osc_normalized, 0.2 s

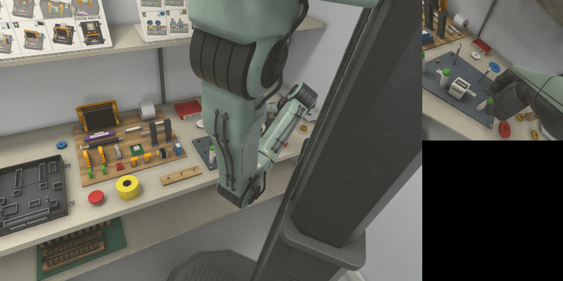R 77 -456 100, 0 0 -100, 76 -65 0, 21, tips 19 36 149, 31 76 150, 8 76 150, -13 48 79. Base. Camera -23 360 747, 26 -70 -67, -91 -40 6

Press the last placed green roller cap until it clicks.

[0.009, -0.011, 0.056, 0.000, 0.000, 0.000, 0.63, 0.000, 0.000, 0.000, 0.000, 0.000, 0.000, 0.000, 0.000, 0.000, 0.000, 0.000, 0.000, 0.000, 0.000, 0.000]
